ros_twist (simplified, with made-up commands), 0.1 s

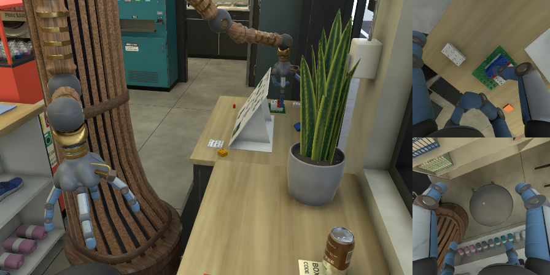R 444 -499 898, 12 0 -99, -70 -71 -8, 195, tips 0 -110 179, 109 0 179, 0 109 179, -109 0 179. L 484 851 843, 7 -2 -100, 34 -94 4, 80, tips 0 50 179, 140 0 161, 0 -50 179, 26 0 113. Base. Camera 1065 -957 1487, -46 77 -45, 86 52 0

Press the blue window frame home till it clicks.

right_twist: {linear: {x: 0.000, y: 0.000, z: 0.000}, angular: {x: 0.00, y: 0.00, z: 0.00}}
right_gripper: {position: 0.195}
right_thumb: {thumb_x: 0.000, thumb_y: 0.000, thumb_z: 0.000}
right_index: {index_x: 0.000, index_y: 0.000, index_z: 0.000}
right_middle: {middle_x: 0.000, middle_y: 0.000, middle_z: 0.000}
right_ring: {ring_x: 0.000, ring_y: 0.000, ring_z: 0.000}
left_twist: {linear: {x: 0.000, y: -0.002, z: 0.055}, angular: {x: 0.00, y: 0.00, z: 0.00}}
left_gripper: {position: 0.078}
left_thumb: {thumb_x: 0.000, thumb_y: 0.000, thumb_z: 0.000}
left_index: {index_x: 0.000, index_y: 0.000, index_z: 0.000}
left_middle: {middle_x: 0.000, middle_y: 0.000, middle_z: 0.000}
left_ring: {ring_x: 0.000, ring_y: 0.000, ring_z: 0.000}
cmd_vel: {linear: {x: 0.000, y: 0.000}, angular: {z: 0.00}}
